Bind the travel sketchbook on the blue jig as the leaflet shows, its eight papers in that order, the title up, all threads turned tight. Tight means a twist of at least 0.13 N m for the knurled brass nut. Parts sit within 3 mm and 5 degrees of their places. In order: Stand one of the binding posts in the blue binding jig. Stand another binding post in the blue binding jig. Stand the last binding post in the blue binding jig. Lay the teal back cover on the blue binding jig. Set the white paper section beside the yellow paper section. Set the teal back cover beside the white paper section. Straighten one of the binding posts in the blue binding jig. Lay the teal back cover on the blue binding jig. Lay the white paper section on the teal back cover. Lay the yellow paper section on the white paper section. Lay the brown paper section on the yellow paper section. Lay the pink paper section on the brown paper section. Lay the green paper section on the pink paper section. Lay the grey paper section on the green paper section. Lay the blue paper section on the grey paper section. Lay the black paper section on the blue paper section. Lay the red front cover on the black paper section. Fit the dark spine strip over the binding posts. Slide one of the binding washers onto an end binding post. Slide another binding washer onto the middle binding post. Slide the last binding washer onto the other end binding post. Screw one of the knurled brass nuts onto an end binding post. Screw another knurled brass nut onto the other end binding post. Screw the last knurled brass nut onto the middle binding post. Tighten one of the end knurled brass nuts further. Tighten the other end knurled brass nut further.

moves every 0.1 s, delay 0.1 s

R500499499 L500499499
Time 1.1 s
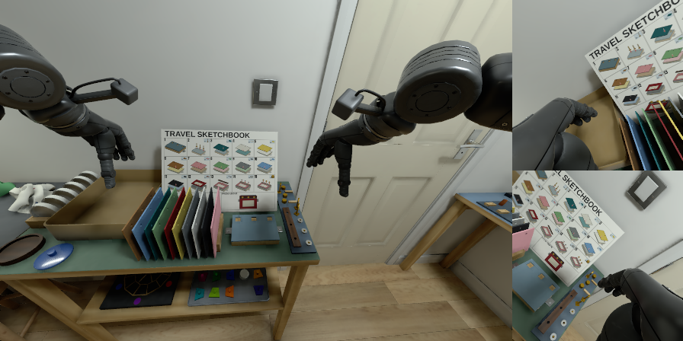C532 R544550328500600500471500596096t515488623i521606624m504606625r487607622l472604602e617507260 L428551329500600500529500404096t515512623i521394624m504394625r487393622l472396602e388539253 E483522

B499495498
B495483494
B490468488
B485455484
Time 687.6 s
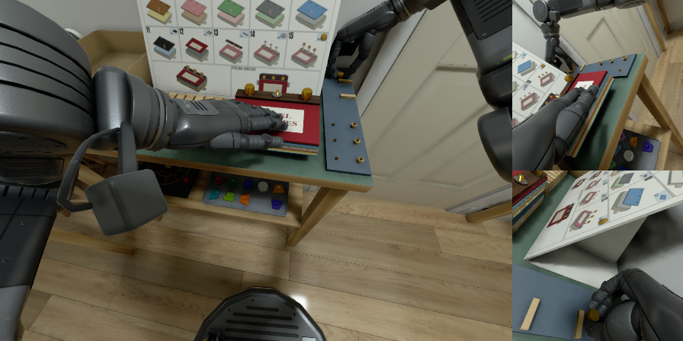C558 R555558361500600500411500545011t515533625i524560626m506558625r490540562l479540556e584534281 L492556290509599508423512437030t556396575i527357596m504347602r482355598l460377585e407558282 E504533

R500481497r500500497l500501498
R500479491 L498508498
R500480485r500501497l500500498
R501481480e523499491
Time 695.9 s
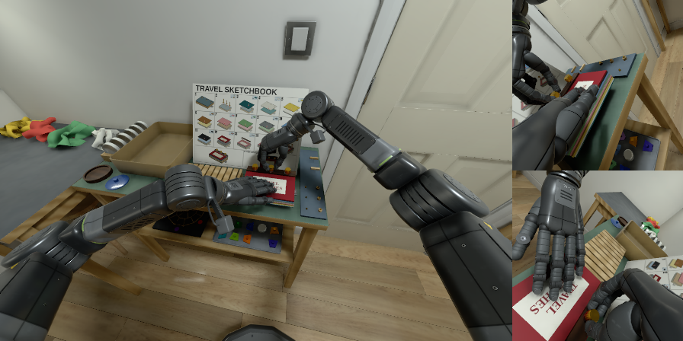C543 R513592353496600501400496501011t515533625i524559625m506558625r489543556l478541551e581562294 L495604318509599508423512438030t556396575i527357596m504346602r482355598l460377585e400586282 E504533

hold
R500499500499521500500
R501499500498541500500t502515496i498491497
R502499499498554501500
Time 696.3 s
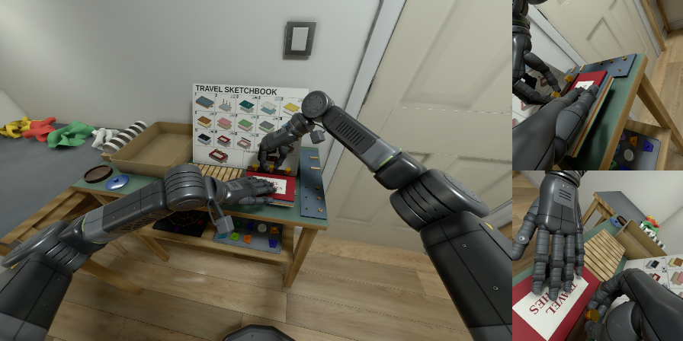C543 R513592353496600500400496508011t515533625i524559625m506558625r489543556l478541551e583562293 L495604318509599508423512438030t556396575i527357596m505347602r482355598l460377585e400586282 E504533

R501499499498554501500
R500499499498554501500
R500499499498554501500
R500499499498555501500
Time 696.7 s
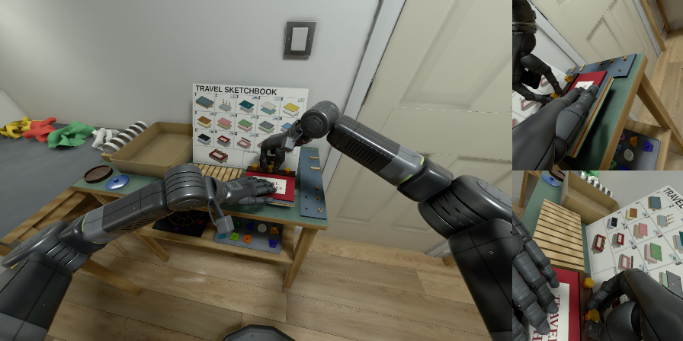C543 R514592353496600501428497570011t515533625i523559625m506558625r489543556l478541551e593562289 L495604319509599508423512438030t556396575i527357596m504347602r482355598l460377585e400586282 E504533

R500499500497558501500
R500499500497561501500
R501499499497563501500
R501500499497563500500t501510497i499493498m500496499e451491515
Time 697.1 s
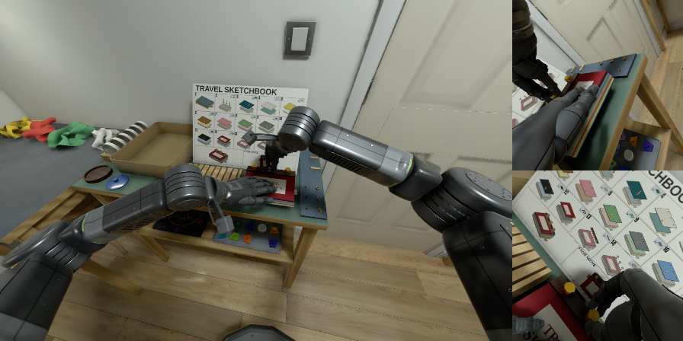C543 R514592353495600500495499600011t515533625i523559625m506558625r489543556l478541551e587559292 L495604319509599508423512438030t556396575i527357596m504347602r482355598l460377585e400586282 E504533

R500500499497564500500t500503499i500498499m500499499e446476514 Lm501520517
R500499499497554499500t500499500i500501500m500501500e454470509
R500499499500514499500i500502500m500502500
R501500500501471500500t501499500i500503500m500502500e528492495
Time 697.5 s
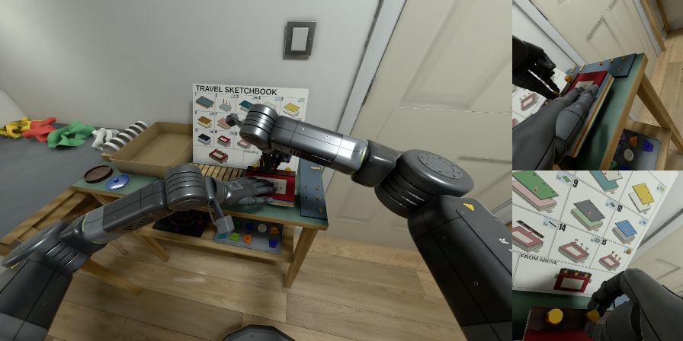C543 R514592353496600501567502574013t514531625i524560625m507559625r489543556l478541551e569552297 L495604319509599508423512438030t556396575i527357596m505347602r482355598l460377585e400586282 E504533

R502500499502444500500t501498500i500503500m500503500
R502499499502437500500t501496499i500504500m500505500r500499502l500499501
R500499499503436500500t500497499i500502500r500498503l500499503e548508484
R499500500503437500500t500499499i500501500r501497505
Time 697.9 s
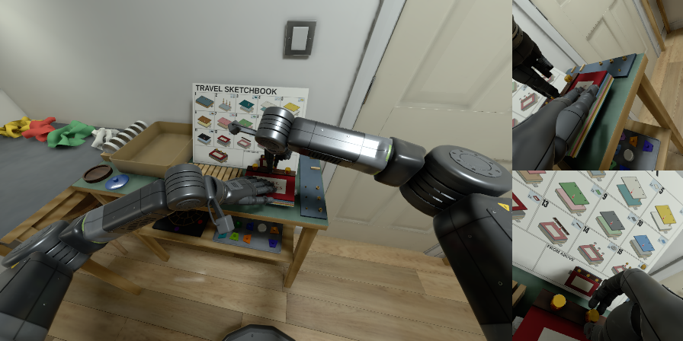C543 R514592353496600500522501598019t515529625i524563625m507562625r489543557l478541551e582551294 L495604318508599508423512438030t556396575i527357596m504347602r482355598l460377585e400586282 E504533

R500499500503441500500t500501500r501499506l501499505
R500499499503446501500r500499505 Lm500520517
R501498500503449501500r500500504l500500503
R501499500502449501500l500500502
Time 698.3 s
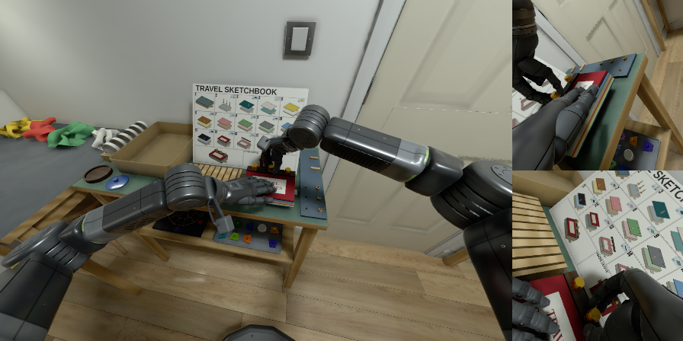C543 R514592353497600500448498585022t515528624i524564625m507565625r490540563l478540556e594554290 L495604319508599508423512438030t556396575i527357596m504347602r482355598l460377585e400586282 E504533

R501499500502450500500t500503500i500497500m500497500r500500502l501499503
R500500500502447500500t500505500i500495500m500495500l501499502
R499499500503449500500i500495500
R499500500502478501500t500505500i500497500m500495500e486500506
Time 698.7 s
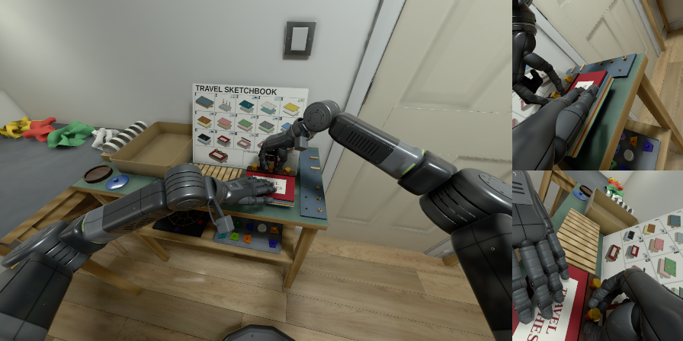C543 R514592353496600500406497535017t515531624i524562626m507563625r490540566l479539559e590559291 L495604319508599508423512438030t556396575i527357596m504347602r482355598l460377585e400586282 E504533

R500499499500516500500t500501500m500499500
R502499499498543500500t500507498i499497499m500499499r500500499l500500499
R501499498498549501500t501511496i499495498m499497498r500500497l500500497
R500499499499549501500t501513495i499493497m499494497l501500497
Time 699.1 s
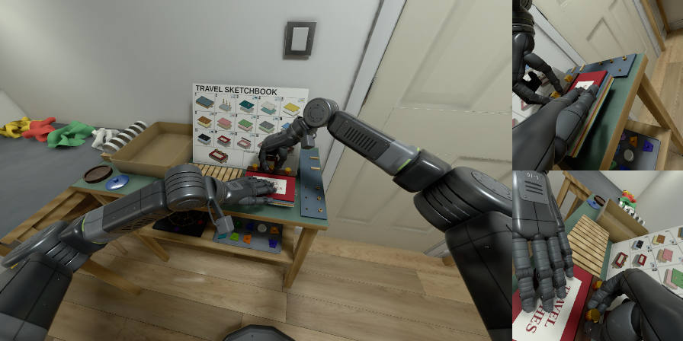C543 R514592353497600500407497537014t515532625i524561626m507561625r490540566l479539559e591558291 L495604318509599508423512438030t556396575i527357596m504347602r482355598l460377585e400586282 E504533

R499499499498549501500t502512496r500500497
R499499499498549501500i499493498m500493497r500500497l501501497
R499499500498552501500
R500498500498557501500r500500497
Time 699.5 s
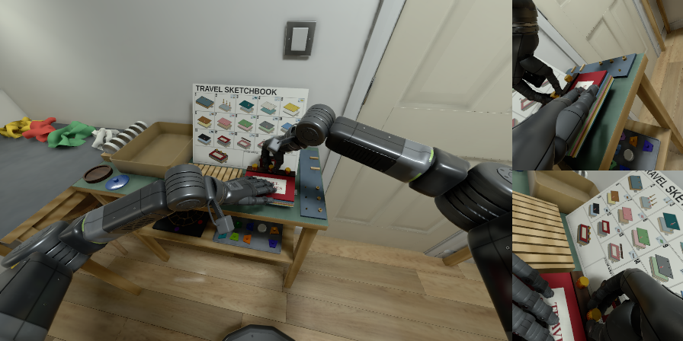C543 R514593353496600500447498585011t514534624i524560625m506561625r490540562l479539556e595554289 L495604319508599508423512438030t556396575i527357596m504347602r482355598l460377585e400586282 E504533

R500499500497561501500t503512497r500500497l500500498 Lm501519517
R500499500497564501500
R500499500497564500500t501507498i499497499m500497499r500500499l500500499
R500499500497563500500t500501500i500499500m500499500r500500501l500500501e441491513
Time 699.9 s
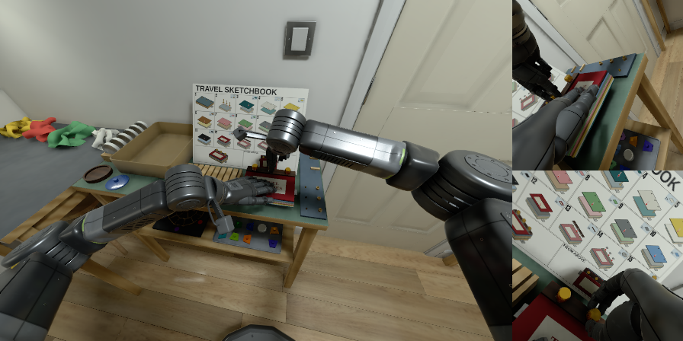C543 R514593353495600501521500598011t515534624i524559625m506560625r490540559l479540553e583551294 L495605319508599508423512438030t556396575i527357596m504346602r482355598l460377585e400586282 E504533

R500499499498542499500t500500499i500501500m500501500
R500498499500500499500t500499500i500502500m500502500 L499509498m500520518
R502499499501461499500t500499500i500503500m500502500r500500501e536499493
R503499499502441500500t500498500i500503500m500502500
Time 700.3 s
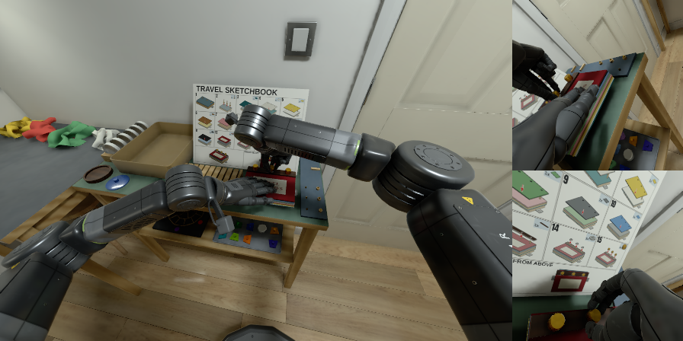C543 R514593353496600501567502574015t514532624i524561625m506562625r490540560l479540554e570549297 L495605319509599508423512438030t556396575i527357596m505346601r482355598l460377585e401586282 E504533

R502499499502438500500m500502500 Lm499521518
R501500499502436500500m500501500e547508484 Lm500521518
R500500499503438500500i500501500r500500502l500500502
R501500499503443500500t501499500
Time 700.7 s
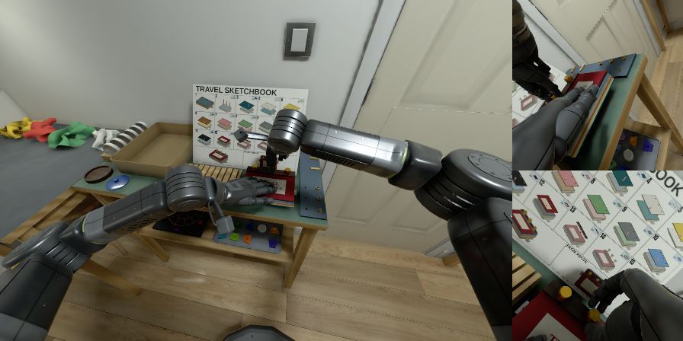C543 R513593353496600500495500600019t514530624i524563625m506564625r490540561l479540554e588551292 L495605319509599508423512438030t556396575i527357596m504347602r482355598l460377585e400586282 E504533

R501499500502448500500m500501500r500500502
R501498501502450500500r500500502l500500502 Lm501520517
R500499501502451501500r500500502
R500500500502450501500t500504500i499495500m500496500r500500503l500499503
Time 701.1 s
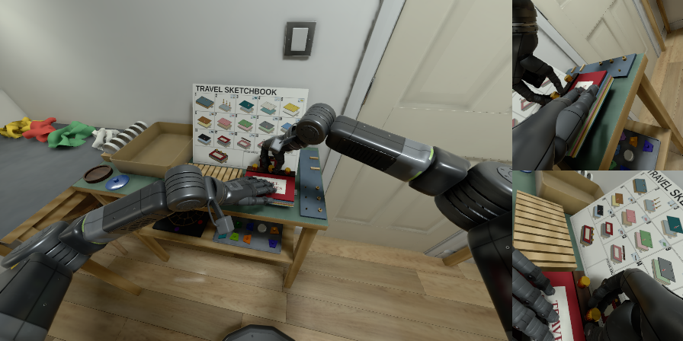C543 R514592353497600500431498573020t515529624i524564625m506565625r491540563l478540556e595555289 L495605319509599508423512438030t556396575i527357596m504347602r482355598l460377585e400586282 E504533

R500500500502449500500
R500499500503453500500t500504500i500495500m500495500e467512513
R500499499501484500500t500504500i500499500m500495500
R501500499500521500500t500501500i500498500m500499500
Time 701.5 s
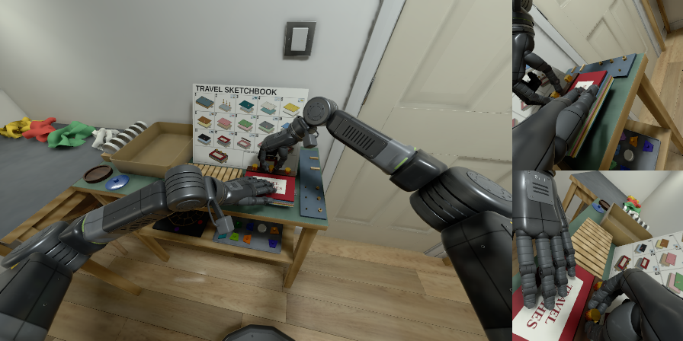C543 R514592353496600500402496517014t515532624i524561626m506561625r491540566l478539559e587560292 L495605319509599508423512438030t556396575i527357596m504347602r482355598l460377585e400586282 E504533

R502499499499546500500t500506498i499497499m500499499r500501499
R501499499498551501500t501510497i499495498m500497498r500500497l501501498
R500499499498549501500t502511497i499494498m500495498l501501497e515482494
R499499499498549501500t502510497i499493498m499493497r500500497
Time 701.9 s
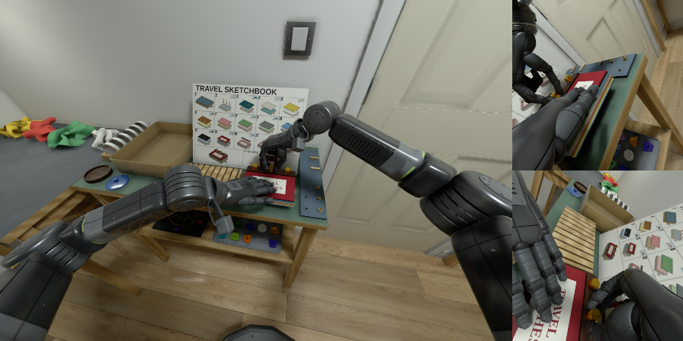C543 R514592353496600501416496554012t514533624i524560626m506561625r491540565l479539559e593559290 L495604318508599508423512438030t556396575i527357596m504347602r482355598l460377585e400586282 E504533

R500499499498549501500t502511497r500500497l501500498
R499499499498554501500l500500498e484486508 Lm501520518
R500499500497558501500r500500497l500500498
R500499500498561501500l500500498
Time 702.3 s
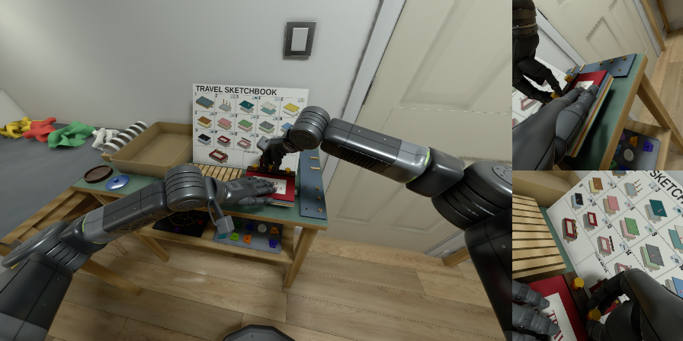C543 R514593353496600500466498594011t514534624i524560626m506560625r491540561l479540555e593553290 L495605319509599508423512438030t556396575i527357596m504347602r482355598l460377585e400586282 E504533

R500499500497563501500t502510497e451491517
R500499500497564500500t501505499i499497499m500498499
R500499500497563500500t499500500i500501500m500501500r500500501l500500501e441490512
R500499499498548500500t500499500e454489507 Lm500521518
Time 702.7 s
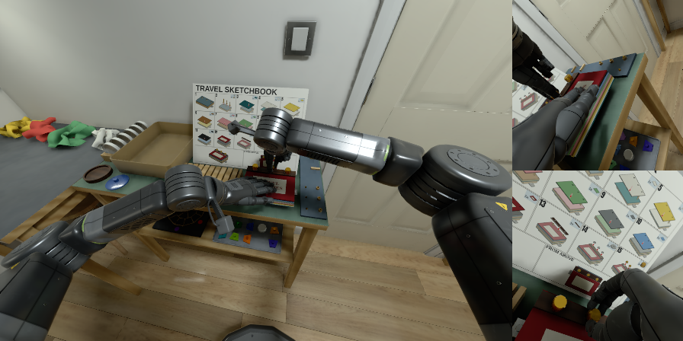C543 R514592353495600501545502589011t514533624i524559626m506560625r491540559l479540554e577550296 L495605318509599508423512438030t556396575i527357596m505346602r482355598l460377585e400586282 E504533

R501499499499526500500t500499500i500502500m500502500
Rt501498500i500502500m500502500
Rt501498500i500503500m500503500
R500499499500500500500t501498500m500502500
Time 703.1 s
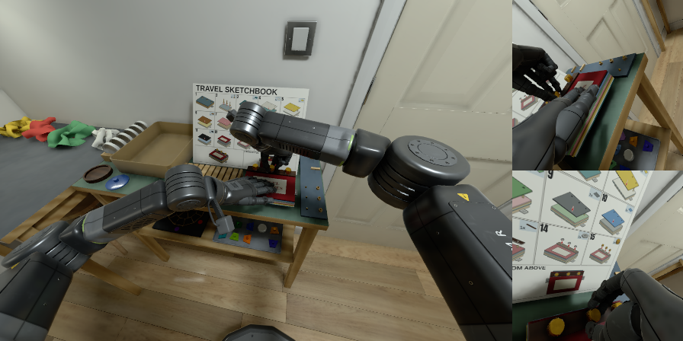C543 R514592353496600501578503562016t514531624i524562626m506562625r491540560l479540555e565547298 L495605318509599508423512438030t556396575i527357596m505346602r482355598l460377585e400586282 E504533

hold
Ri500502500r500500502l500500502
R501499500500495500500r499501503l500500503
R502499500501475500500r499501503
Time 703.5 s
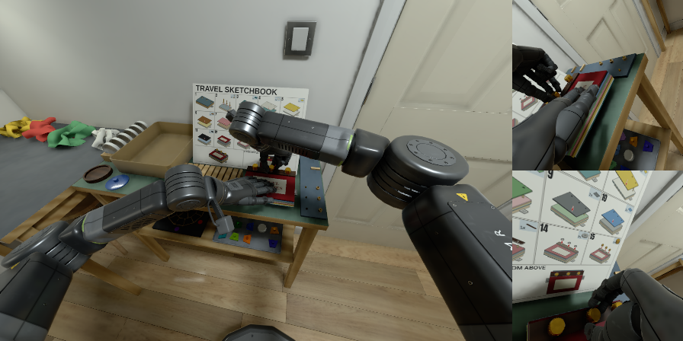C543 R513592353496600501578503562020t514529624i524564626m506564625r491540561l479540555e565547298 L495604318509599508423512438030t556396575i527357596m504347602r482355598l460377585e400586282 E504533

R502499500502454500500i499500500r500501503e544498493
R502499500503440500500m501500500r500500502l500500502
R501499499503437500500r500500502e555502485
R501500499503437500500 Lm500521517
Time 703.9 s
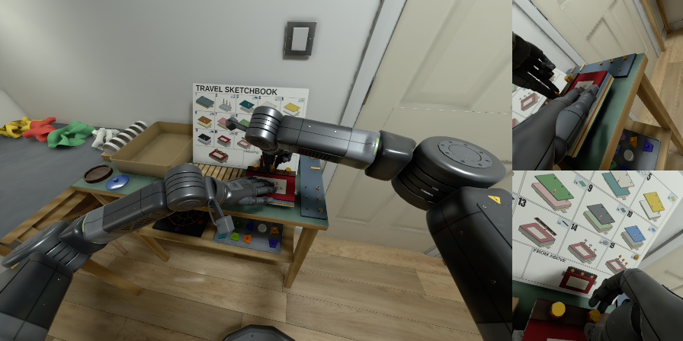C543 R514592353496600500541501591020t515529624i524565626m506564625r490541564l478540558e578547295 L495604318509599508423512438030t556396575i527357596m504347602r482355598l460377585e400586282 E504533

R501500499503438500500
R501500500503442500500e531507487
R500499500503448500500
R500498500502451500500 Lm501521518
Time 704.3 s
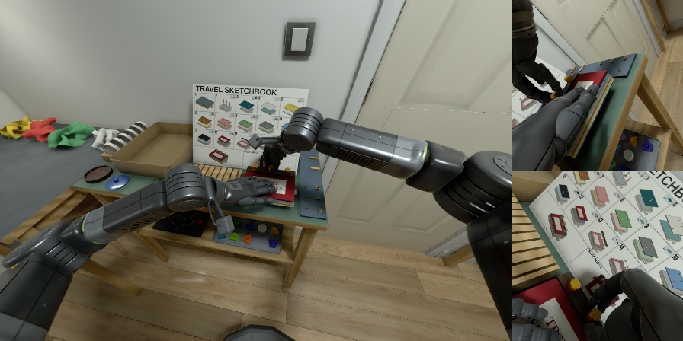C543 R514593353496600500463498593020t515529624i523565626m507564625r490541566l478540559e593550290 L495605319509599508423512438030t556396575i527357596m504347602r482355598l460377585e400586282 E504533

R500499500502452500500 Lm501522518
R501499500502451501500t500502500i500497500m500498500
R500499500502450500500t500505500i500494500m500495500
R501499500502448500500i500494500e467518513
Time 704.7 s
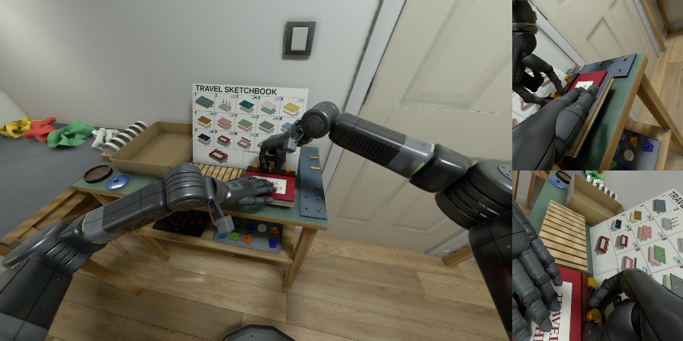C543 R514592353496600500415497553020t515530624i523564626m507564625r490541566l478540559e594554290 L495604319509599508423512438030t556396575i527357596m504347602r482355598l460377585e400586282 E504533

R499500499502468500500t500505500i500494499m500495500
R500500499500505500500t501502499i500497499m500499500 Lm501522518
R501499499499537500500t501508498i499496499m499498499r500500499
R501499499499549501500t501513496i499495498m499497498r500500497l501500497 Lm500522519
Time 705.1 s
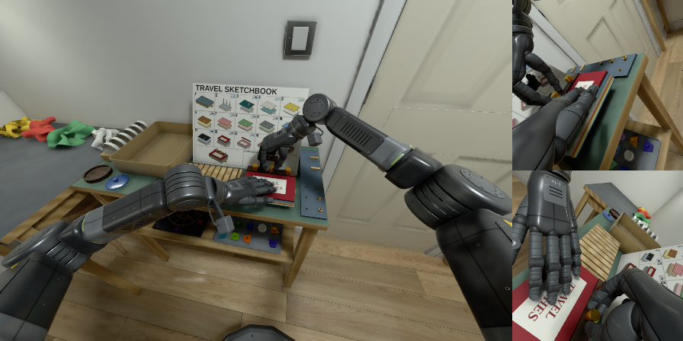C543 R514592353496600500401496516013t515532625i524560626m507560626r490541566l478540559e587558292 L495604318509599508423512438030t556396575i527357596m505347602r482355598l460377585e400586282 E504533

R500499499499548501500t502514496i499493498m499495498e520483491
R499499499498547501500t502514496i499492497m500493497r500500497e510477496
R499499499498548501500t503513496r500500497l501501498 Lm501521518
R499499499498548501500l501501498
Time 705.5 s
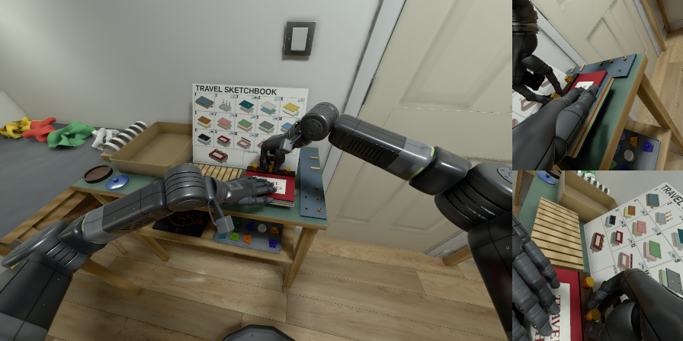C543 R514592353496600501430497571011t514534624i524560626m506560625r490541563l479540556e595553289 L495604318509599508423512438030t556396575i527357596m504347602r482355598l460377585e400586282 E504533

R499499500498553501500r500500497l500500498
R500499500497558501500m500494498l500500498e467486513
R499499500497562501500r500501497l500500498
R500499500497563500500t503511497i498494498m500495498r500500498
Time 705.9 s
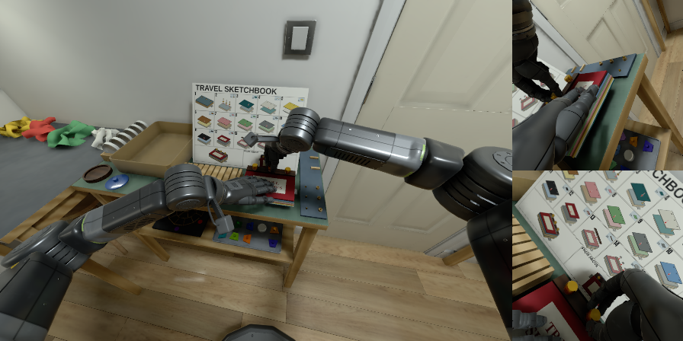C543 R514592353495600501491499600011t514534624i524559625m506560625r490541559l479540554e589548292 L495604318509599508423512438030t556396575i527357596m504347602r482355598l460377585e400586282 E504533

R499499500497564500500t501504499i499498499m500498499r499500500l500500501e442496515 Lm501521518
R500499499497559500500t500499500i500501500m500501500r500500502
R500499499499522500500t500499500
R501499499500478499500t500499500i500502500m500502500e520499496
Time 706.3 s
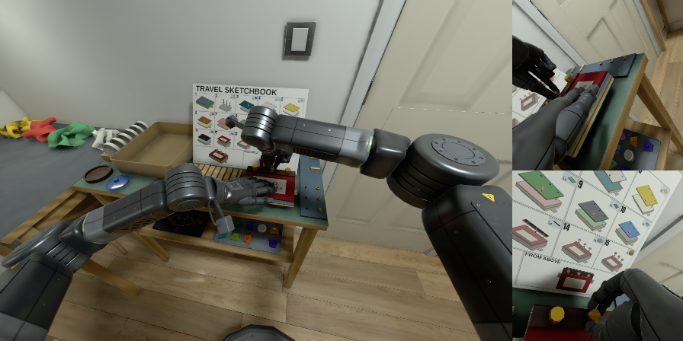C543 R514592353495600501565502576013t513532625i524560625m507560625r490541559l478540554e570546297 L495605319509599508423512438030t556396575i527357596m505347602r482355598l460377585e400586282 E504533

R502500499501448499500t501498500i500503500m500502500
R502499498502438499500t500497500i500504500m500503500e554502486
R501500498502436500500
R501500499502438500500t500499500r500499501l500500501
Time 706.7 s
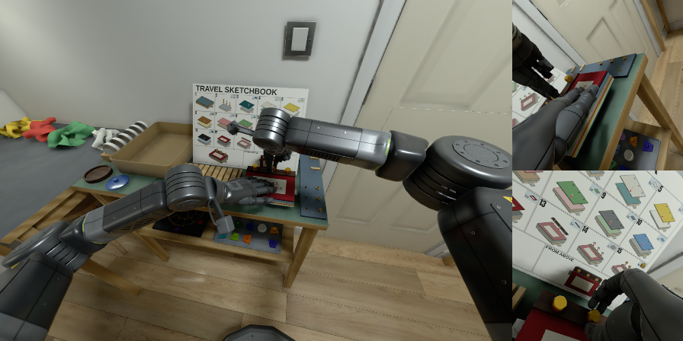C543 R514592353496600501525500597018t514530625i524563625m507563625r490541560l478540554e581546294 L495605319509599508423512438030t556396575i527357596m504347602r482355598l460377585e400586282 E504533

R501500500503441500500t501500500r500500502l500500502e534507486
R501499500503447501500r500500502l500500503
R501498500502451501500r500500502l500500502
R501499501501452501500r500500502l500500502
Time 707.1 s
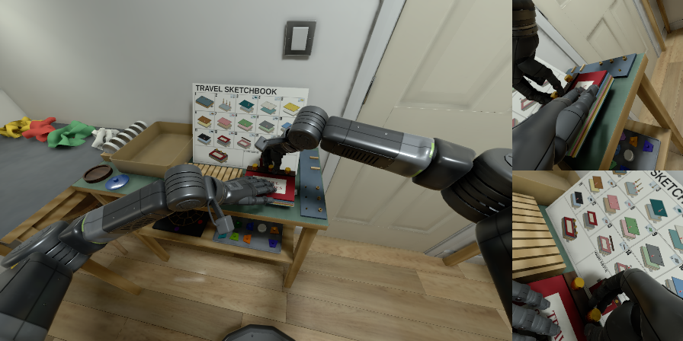C543 R514592352497600501451498587021t514529625i524565625m507564625r490541562l478540556e594548289 L495604318509599508423512438030t556396575i527357596m504347602r482355598l460377585e400586282 E504533

R500499501502452500500t501502500i500499500m500499500r500500504l501499503
R500500500502452500500t501506500i500495500m500495500 Lm500521518
R500499500503450500500e469524512
R500499500502460500500t500506500i500494500m500495500e468522511
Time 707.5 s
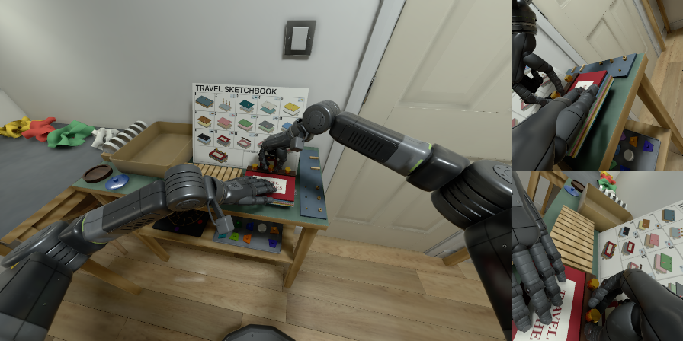C543 R514592353496600501410497543018t515531625i524563626m507563625r490540565l479539559e593555290 L495604318509599508423512438030t556396575i527357596m504347602r482355598l460377585e400586282 E504533

R500500499500493500500t500500499m500500499
R501500499499529500500t500506498i499497499m500498499l500500499
R501500499499548500500t500512496i498497498m499496498r500500497l500500498
R501499499499550501500t501516496i498495498m499493498l500500497
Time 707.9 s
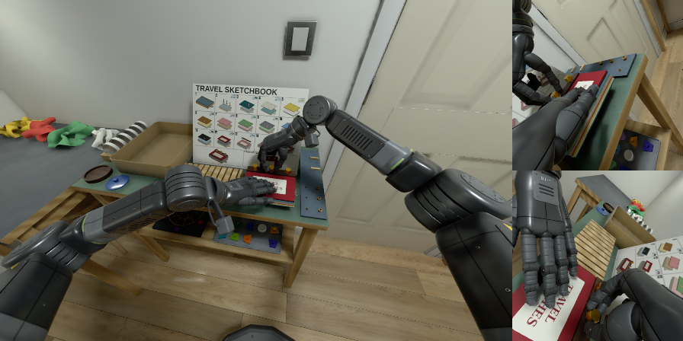C543 R514592353496600500404497527013t515532625i524559626m507561625r490541566l479539560e589560291 L495605318509599508423512438030t556396575i527357596m505347602r482355598l460377585e400586282 E504533

R500499499498548501500t502514496m499493497e513480495
R499499500498549501500r500500497l501501497 Lm501521518
R499499500498550501500t502512496i499493498m500493497 Lm501521518
R499499500498554501500r499500497l501501498
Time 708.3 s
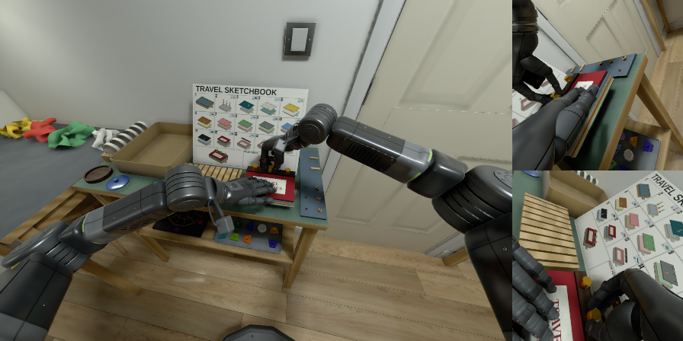C543 R514593353496600501439497579011t515535624i524560626m506561625r491541563l479540556e595555289 L495605319508599508423512438030t556396575i527357596m504347602r482355598l460377585e400586282 E504533

R500499500497559501500r499500497l500500498e471488513
R500499500497563501500 Lm501521518
R500499500498564500500t501511497i499495498m500494498l500500498
R500499500498564500500t500505499i499498499m500498499r500501500l501500500e444494515
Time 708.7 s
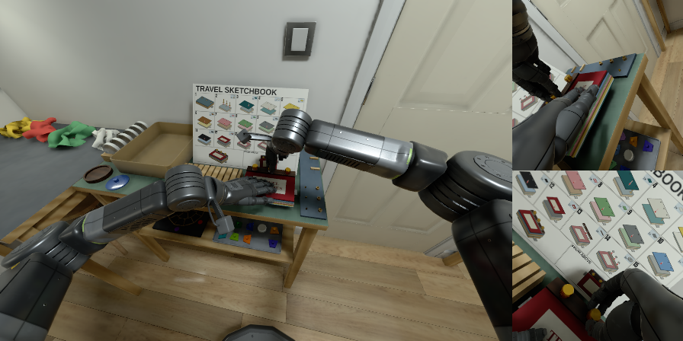C543 R514593353495600500508500600011t515534624i524559626m506560625r490540559l479540554e586551293 L495605319509599508423512438030t556396575i527357596m504347602r482355598l460377585e400586282 E504533

R500499499497560500500t501500500i500501500m500501500r500500501l501500501e443488511
R500499499498526500500t500499500i500502500m500502500e475486504
R501499499500483500500t501499500i500502500m500502500r500500501l500500501
R502500499502449500500t500498500i500502500m500502500
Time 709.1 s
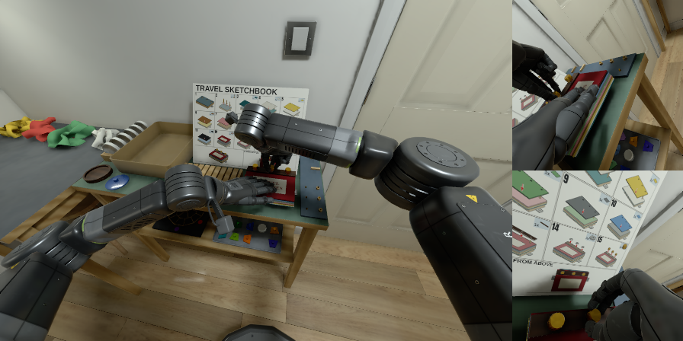C543 R513592353496600501571502571014t514532625i524561625m506562625r490540560l479540554e568547297 L495605318509599508423512438030t556396575i527357596m505347602r482355598l460377585e400586282 E504533

R503499499503439500500t500497499i500503500m500503500
R501500499503436499500t500497499i500503500m500502500 Lm500521518
R500499499503436499500r500500501l501500501
R500499499503440500500t500499500r500500502l501499502
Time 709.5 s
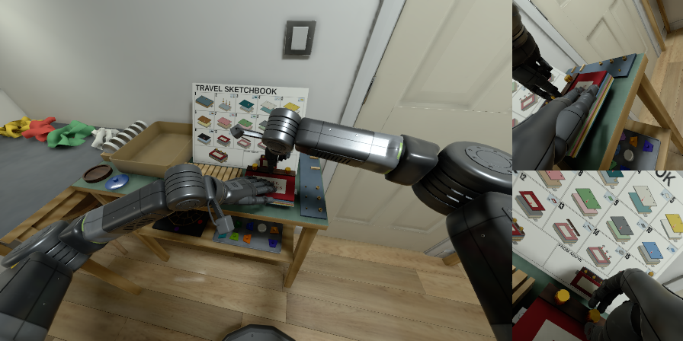C543 R514592353496600500508500600020t515530624i524564625m506565625r490541560l479540554e585548293 L495604318509599508423512438030t556396575i527357596m504347602r482355598l460377585e400586282 E504533

R501499500502445501500r500499503l500498503e523510489
R501499500502448501500r500499503l500499503
R501498501503450501500r500500502
R500499500503451501500r500500502l500500502
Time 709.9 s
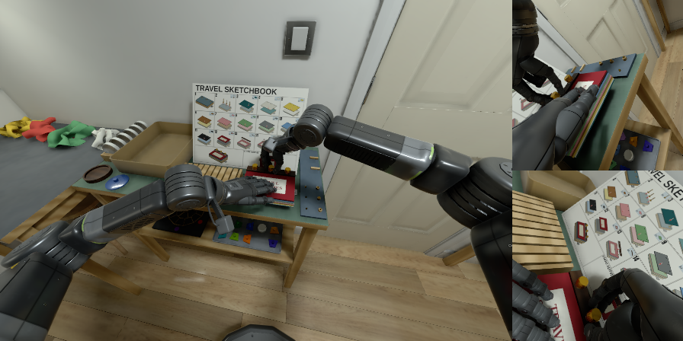C543 R514593353497600500438498579022t515528624i524565625m506565625r490540563l479539557e595552289 L495604318509599508423512438030t556396575i527357596m504347602r482355598l460377585e400586282 E504533

R500500500502450500500
R500499500502448499500r500500502e467516513
R500499500502455500500
R499499499502472501500
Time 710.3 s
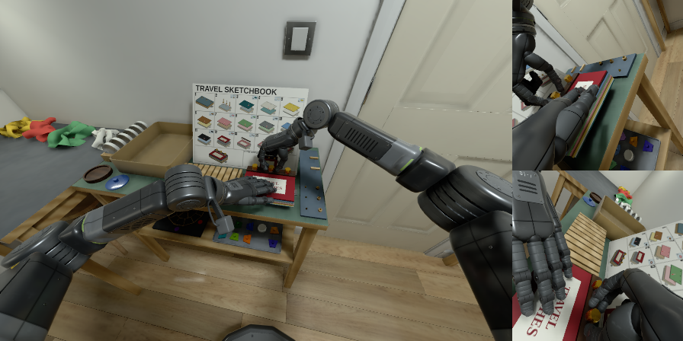C543 R514593353497600500403497526022t515528624i524565625m506565625r490540565l478539559e589558292 L495604318509599508423512438030t556396575i527357596m504347602r482355598l460377585e400586282 E504533

R500500499
hold
hold
R501499500500500500500t500502500i500498500m500498500
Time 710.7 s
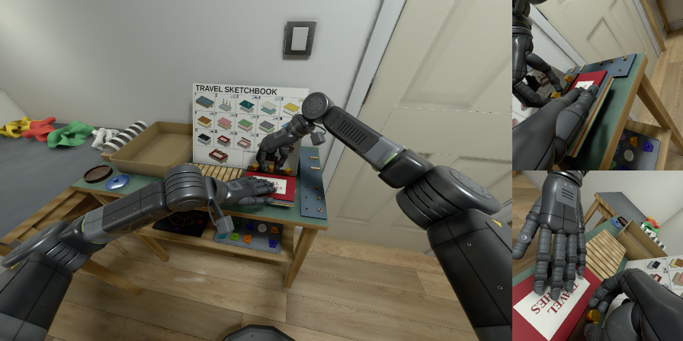C543 R514592353495600501400495501022t515528624i524565625m506565625r490540566l478539559e583560293 L495604318509599508423512438030t556396575i527357596m504347602r482355598l460377585e400586282 E504533

Rt500504500i500495500m500495500
Rt500504500
Rt500504500i500495500m500495500
Rt500499500i500495500m500495500
